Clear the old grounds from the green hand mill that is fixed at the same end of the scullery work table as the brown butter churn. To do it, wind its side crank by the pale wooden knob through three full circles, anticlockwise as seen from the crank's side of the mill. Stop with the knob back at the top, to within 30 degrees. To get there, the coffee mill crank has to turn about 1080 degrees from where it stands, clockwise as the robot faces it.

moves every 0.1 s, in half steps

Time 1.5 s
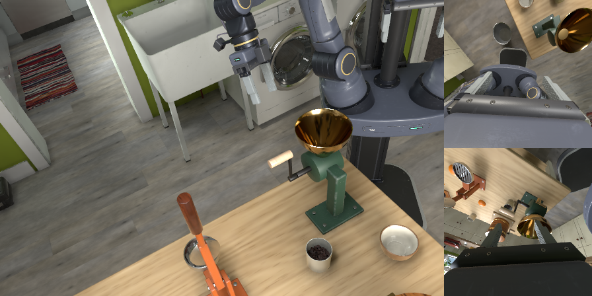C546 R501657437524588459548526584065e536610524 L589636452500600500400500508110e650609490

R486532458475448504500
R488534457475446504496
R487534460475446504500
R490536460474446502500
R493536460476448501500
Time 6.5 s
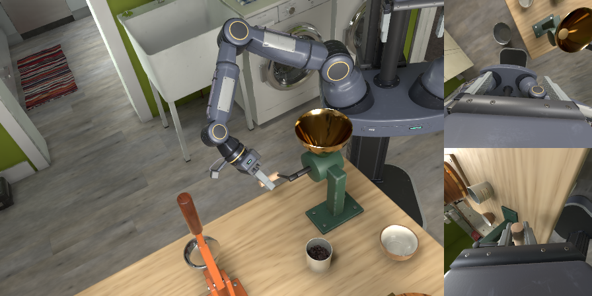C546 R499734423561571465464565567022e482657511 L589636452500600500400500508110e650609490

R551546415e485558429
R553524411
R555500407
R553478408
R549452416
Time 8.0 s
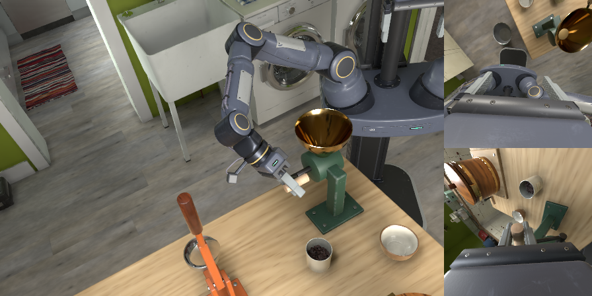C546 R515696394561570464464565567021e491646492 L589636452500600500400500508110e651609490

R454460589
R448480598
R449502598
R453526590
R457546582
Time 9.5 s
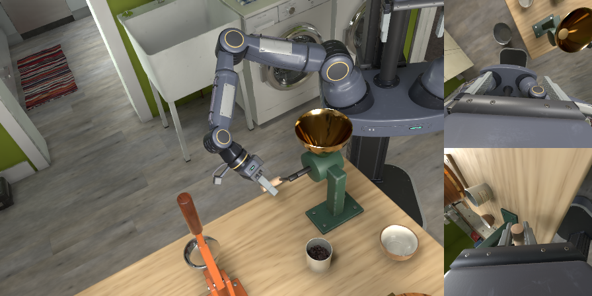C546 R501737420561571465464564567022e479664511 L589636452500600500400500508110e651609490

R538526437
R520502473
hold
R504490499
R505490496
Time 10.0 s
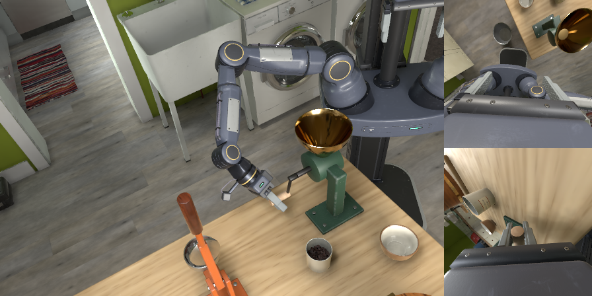C546 R506742412561571465464564568021e479668503 L589636452500600500400500508110e651609490

R522492469
R541492432
R551478412
R551456412
R542436426
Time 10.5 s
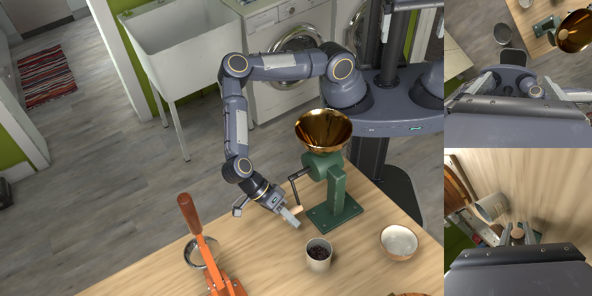C546 R515740395562571465464565567022e481670489 L589636452500600500400500508110e651609490

R534424442
R525416459
R516406475
R505402494
R497398512
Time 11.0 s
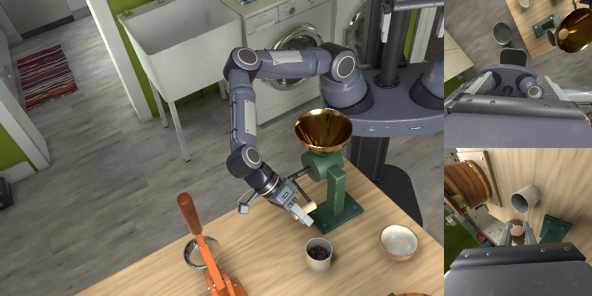C546 R520717385561570465464565567021e488660483 L589636452500600500400500508110e651609490

R485404534
R475408551
R466422568
R458436581
R453456590
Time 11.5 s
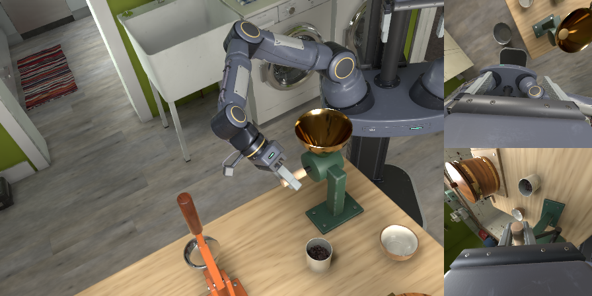C546 R513693398561570464464565567022e490647496 L589636452500600500400500508110e650609490

R451478594
R450502597
R451524591
R456546585
R461564574
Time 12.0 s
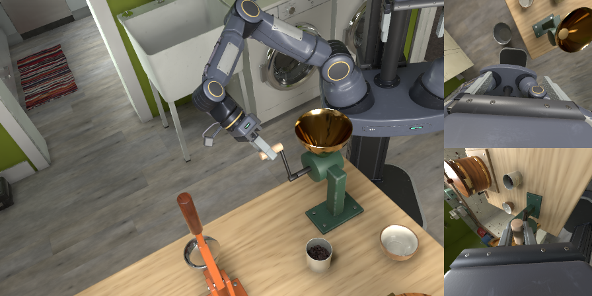C546 R501693421561570464464566566022e491641515 L589636453500600500400500508110e650609490

R470582560
R478592544
R489600526e472546509
R499604506e466556495
R512604483
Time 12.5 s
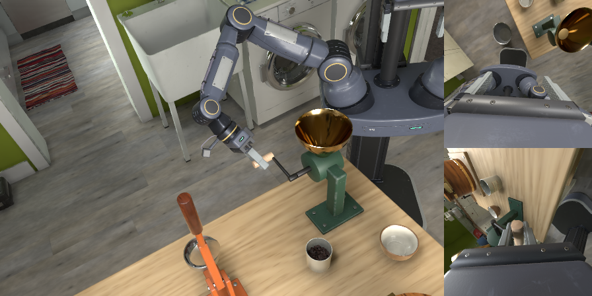C546 R496717430562570464464565567022e485651521 L589636453500600500400500508110e650609490

R522596463
R534584445
R541570432
R547550420
R552532409
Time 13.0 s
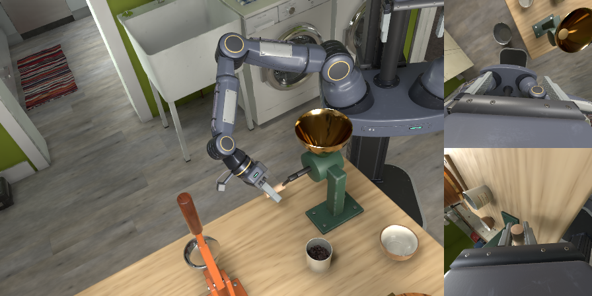C546 R503740416561571465464564567022e479666506 L589636452500600500400500508110e651609490

R553506408
R553484408500500500500
R551458412
R544440422
R534426442
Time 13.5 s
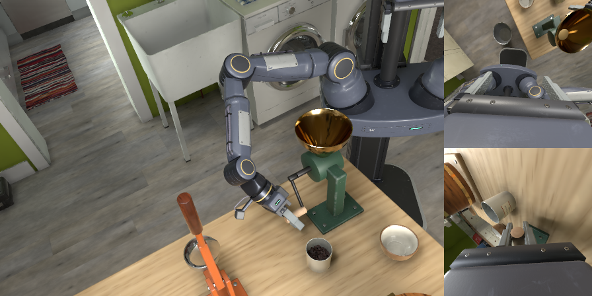C546 R517737392562570465464565567021e483669486 L589636452500600500400500508110e651609490

R527416455
R517406472
R509400488
R497396510
R487398530
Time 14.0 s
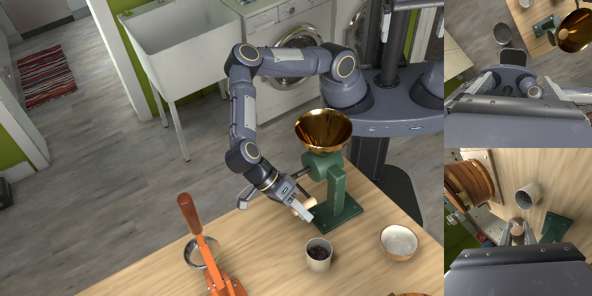C546 R520712385562570465464565567022e489657483 L589636452500600500400500508110e651609490

R476410548
R466418565
R461436574
R459454578
R462472573
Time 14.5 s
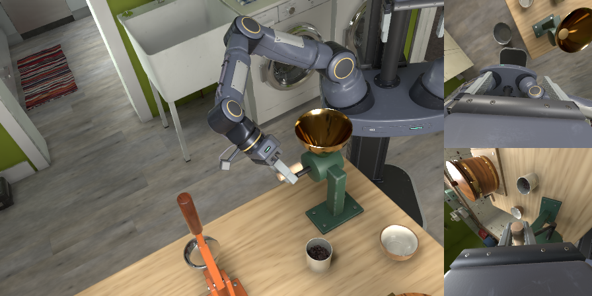C546 R512692401562570465464565567022e490645499 L589636452500600500400500508110e650609490

R470488560
R482496536
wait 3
R499502506503500500520
hold
hold
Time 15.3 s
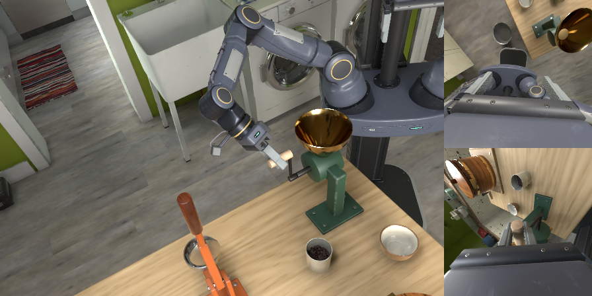C546 R508690409562570465464565567022e491642505 L589636452500600500400500508110e650609490

hold
hold
hold
hold
hold
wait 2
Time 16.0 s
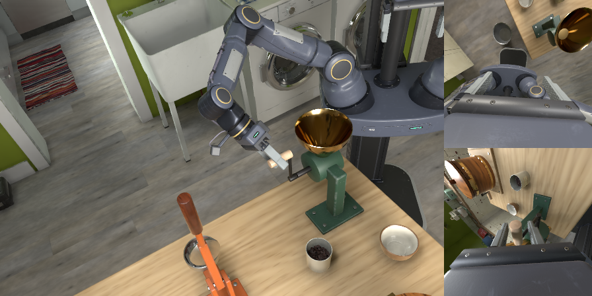C546 R507690409562571465464565567042e491642505 L589636452500600500400500508110e650609490

R501498502501500502516
R495486506
R485470514500500500514
R471454522
R460442527500500500510
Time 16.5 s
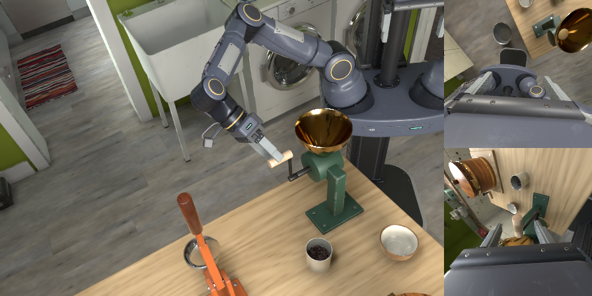C546 R502683412561571466464564568077e492641506 L589636452500600500400500508110e650609490

R456434531
R456432528
R462438523
R470444520
R484466515
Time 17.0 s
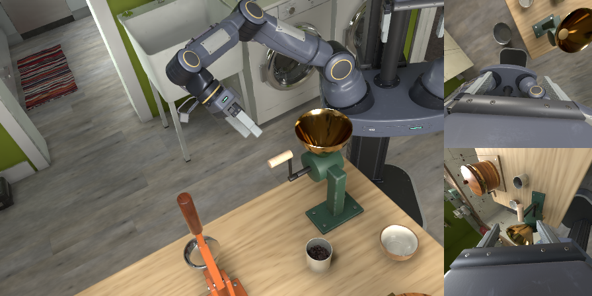C546 R491667418561571465464564568080e493639506 L589636452500600500400500508110e650609490

R496486508
hold
R503498500
hold
hold
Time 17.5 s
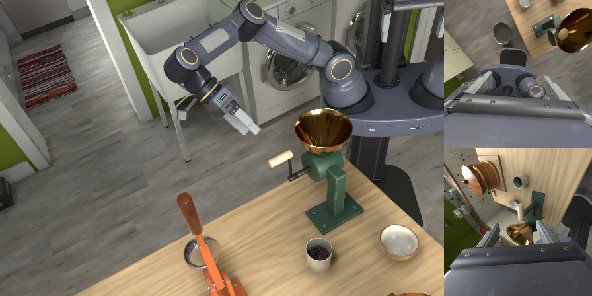C546 R491666418562571466464564568080e493639505 L589636452500600500400500508110e650609490

hold
hold
hold
hold
hold
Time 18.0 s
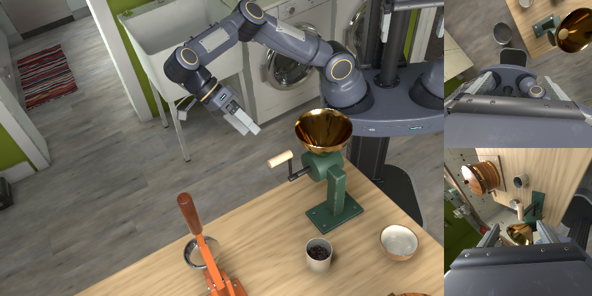C546 R491667418562571466464564568080e493639505 L589636452500600500400500508110e650609490

done
